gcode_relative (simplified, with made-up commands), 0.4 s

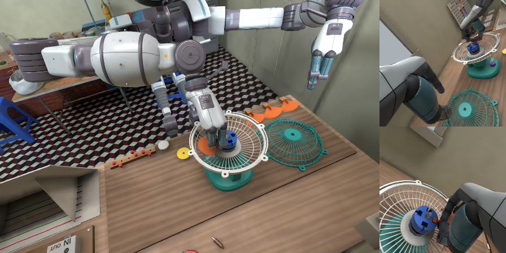R 820 -46 991, 11 -6 -99, 99 -11 11, 0, tips 25 47 133, 29 66 135, 9 56 79. L 779 320 1061, 12 -12 -98, -69 70 -17, 19, tips 21 -31 153, 22 -86 155, 9 -54 93. Base. Camera 1143 -180 1454, -67 14 -73, 35 93 -13

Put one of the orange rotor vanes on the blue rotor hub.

T1 G91 G1 X0.2 Y0.1 Z-5.4 A-0.4 B0.1 C0.0 S0.6
T2 G91 G1 X0.0 Y0.0 Z0.0 A0.0 B0.0 C0.0 S18.6
